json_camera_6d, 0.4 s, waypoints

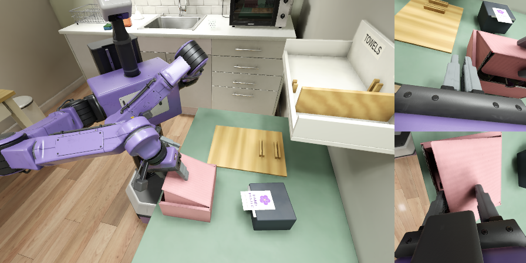R -65 135 612, 34 59 73, 93 -12 -34, 53. L -79 60 716, 91 38 17, -15 67 -73, 10. Base. Camera 1418, -6 -73 -68
{"right": {"position": [-0.065, 0.135, 0.612], "rotation": [0.116, -0.795, 0.595, 0.933, -0.119, -0.341], "gripper": 0.053}, "left": {"position": [-0.079, 0.060, 0.716], "rotation": [0.392, -0.638, -0.663, -0.149, 0.667, -0.730], "gripper": 0.010}, "base": [0.000, 0.000, 0.000]}

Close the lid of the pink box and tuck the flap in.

{"right": {"position": [-0.067, 0.133, 0.611], "rotation": [0.142, -0.794, 0.591, 0.971, -0.004, -0.240], "gripper": 0.068}, "left": {"position": [-0.078, 0.061, 0.716], "rotation": [0.394, -0.638, -0.661, -0.151, 0.665, -0.732], "gripper": 0.010}, "base": [0.000, 0.000, 0.000]}
